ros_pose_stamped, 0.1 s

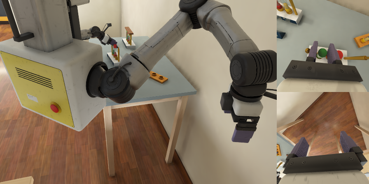R 36 -607 308, 9 -12 -99, -96 -27 -6, 94. L 770 232 129, 62 -56 -55, -66 -75 1, 31. Base. Camera -409 -503 658, 75 32 -58, 42 -90 5
right_pose: {position: {x: 0.0364, y: -0.6073, z: 0.3080}, orientation: {x: 0.793, y: -0.605, z: 0.072, w: 0.020}}
right_gripper: {position: 0.0940}
left_pose: {position: {x: 0.7704, y: 0.2320, z: 0.1286}, orientation: {x: 0.823, y: -0.311, z: 0.442, w: 0.174}}
left_gripper: {position: 0.0306}
base: {forward: 0.0000, left: 0.0000, turn_left: 0.000}

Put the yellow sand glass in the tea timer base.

left_pose: {position: {x: 0.7682, y: 0.2332, z: 0.1401}, orientation: {x: 0.824, y: -0.311, z: 0.442, w: 0.173}}
left_gripper: {position: 0.0376}
base: {forward: 0.0001, left: -0.0001, turn_left: 0.000}
